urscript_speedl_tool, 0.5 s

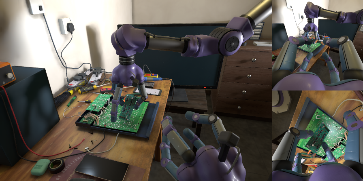R -41 405 630, 0 100 -3, -88 1 47, 47, tips 0 -33 178, 115 0 177, 0 34 178, -121 0 175. L 101 301 348, -26 -5 96, 67 -72 15, 60, tips 0 39 179, 40 0 179, 0 -40 178, -40 0 179. Camera 506, -1 48 88, 100 3 0

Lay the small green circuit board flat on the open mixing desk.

speedl(in_tool([-0.005, 0.006, 0.014, -0.02, -0.04, 0.09]), a=5) # right
rq_move(212) # right
set_thumb([0.000, 0.000, 0.000]) # right
set_index([0.000, 0.000, 0.000]) # right
set_middle([0.000, 0.000, 0.000]) # right
set_ring([0.000, 0.000, 0.000]) # right
speedl(in_tool([0.000, 0.000, 0.000, 0.00, 0.00, 0.00]), a=5) # left
rq_move(177) # left
set_thumb([0.000, 0.000, 0.000]) # left
set_index([0.000, 0.000, 0.000]) # left
set_middle([0.000, 0.000, 0.000]) # left
set_ring([0.000, 0.000, 0.000]) # left
